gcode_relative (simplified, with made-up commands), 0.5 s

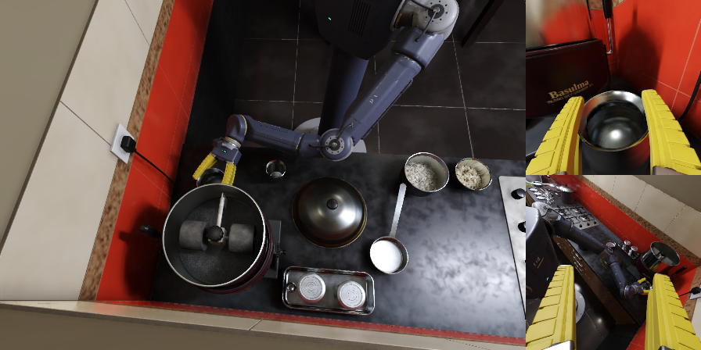R 320 -211 649, 24 84 -49, 97 -18 17, 110. L 784 -36 145, 96 24 -15, 24 -97 -1, 86. Camera 892 401 1157, -24 -29 -93, -66 75 -7

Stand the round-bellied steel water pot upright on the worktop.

T2 G91 G1 X1.4 Y2.4 Z-30.1 A0.0 B-0.4 C0.2 S76.9
